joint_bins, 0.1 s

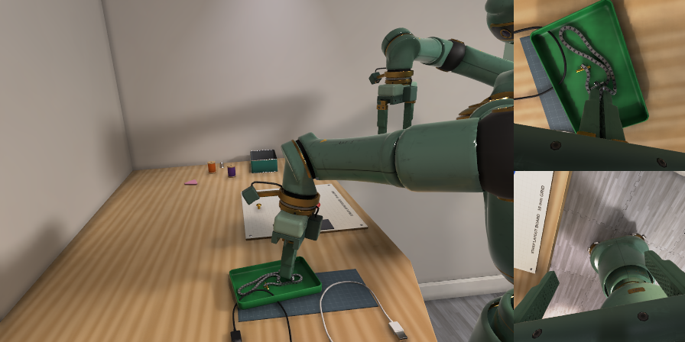R joints 129 -1 -84 94 -106 115 -122, 404 81 195, 0 0 -100, 0 -100 0, 110. L joints 88 118 -82 122 108 -87 64, 312 571 30, 9 16 -98, 53 -85 -9, 3. Torso joints 176. Camera -89 924 396, 76 -57 -31, -61 -79 -6

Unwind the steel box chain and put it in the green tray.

128 128 128 128 128 128 128 255 127 130 133 130 133 124 129 40 128
